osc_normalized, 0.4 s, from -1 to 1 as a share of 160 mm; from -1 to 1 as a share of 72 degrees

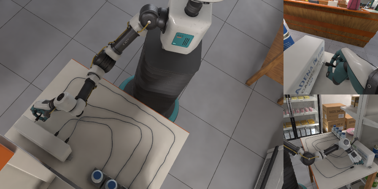R 508 -635 44, 45 -20 -87, -41 -91 0, 2, tips 18 34 106, 18 57 108, 7 45 62, -10 43 56, -22 42 50. Base. Camera 868 -269 1399, -40 9 -91, -14 98 16

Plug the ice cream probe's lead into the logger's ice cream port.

[0.039, -0.018, 0.004, 0.000, 0.000, 0.000, 1.00, 0.000, 0.000, 0.000, 0.000, 0.000, 0.000, 0.000, 0.000, 0.000, 0.000, 0.000, 0.000, 0.000, 0.000, 0.000, 0.000, 0.000, 0.000]
